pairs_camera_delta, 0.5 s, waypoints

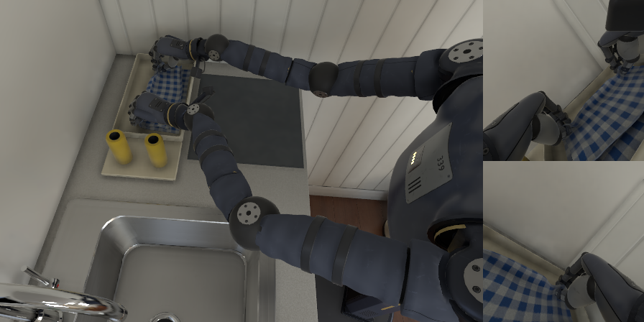R -264 -294 991, -57 32 76, -78 -49 -39, 0, tips 14 34 124, 21 48 125, 4 49 125, -13 47 121, -28 49 109. L -274 -129 890, -54 24 81, 73 61 30, 0, tips 15 -37 124, 21 -51 126, 4 -51 125, -12 -47 121, -28 -49 110. Base. Camera 742, 7 -52 -85

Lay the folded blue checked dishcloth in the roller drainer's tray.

R: position x=-7 y=+4 z=+6 rotation rx=+0.1 ry=-0.5 rz=+0.4 thumb thumb_x=+2 thumb_y=+12 thumb_z=-4 index index_x=+0 index_y=-6 index_z=-3 middle middle_x=+0 middle_y=-2 middle_z=-1 ring ring_x=+0 ring_y=+1 ring_z=+0 little little_x=+0 little_y=+0 little_z=+0 | L: position x=-8 y=+3 z=+6 rotation rx=+0.4 ry=-0.5 rz=+0.3 thumb thumb_x=+1 thumb_y=-13 thumb_z=-4 index index_x=-1 index_y=+8 index_z=-3 middle middle_x=+0 middle_y=+2 middle_z=-1 ring ring_x=+0 ring_y=+0 ring_z=+0 little little_x=+0 little_y=-1 little_z=+0 | base forward=+0 left=+0 turn_left=+0.0
